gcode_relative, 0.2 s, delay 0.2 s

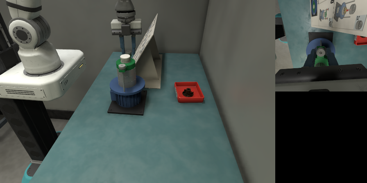R 434 42 215, 0 0 -100, 99 11 0, 31. Base. Camera 581 -628 491, -14 81 -57, 99 15 -3

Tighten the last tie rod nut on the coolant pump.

G91 G1 X0.0 Y0.0 Z0.0 A0.0 B0.0 C0.0 S0.0
